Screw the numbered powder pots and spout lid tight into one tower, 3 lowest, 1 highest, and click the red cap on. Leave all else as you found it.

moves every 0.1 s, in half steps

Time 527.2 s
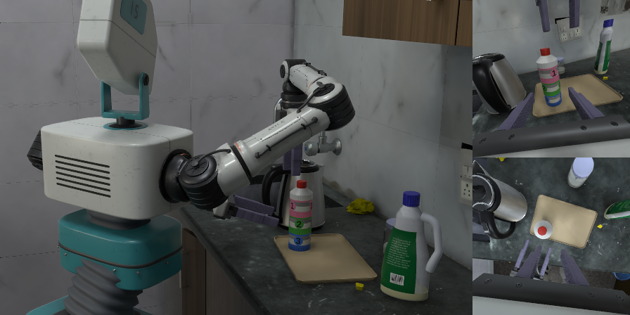C513 R538602650500600500527500404050e550546577 L528636660595531507507500400088e399627690

R475498467 L472472497
R488500484 L487486500
hold
hold
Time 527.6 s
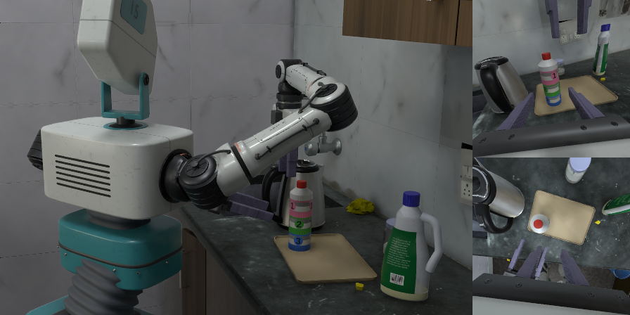C513 R534601646500600500527500404050e551545573 L525633660595531507507500400088e396625692

hold
hold
hold
hold
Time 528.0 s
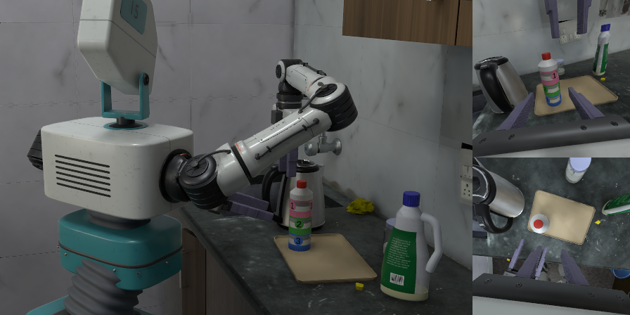C513 R534601646500600500527500404050e551545573 L525633660595531507507500400088e396625692

hold
hold
hold
hold
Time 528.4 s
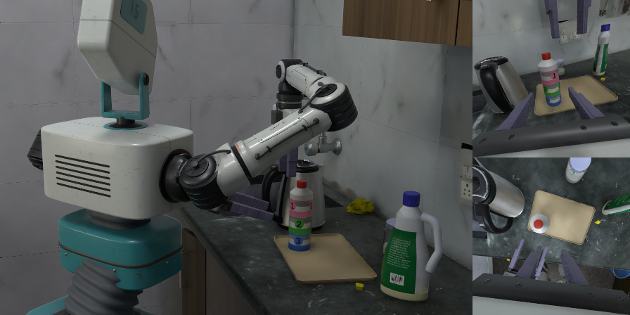C513 R534601646500600500527500404050e551545573 L525633660595531507507500400088e396625692

done
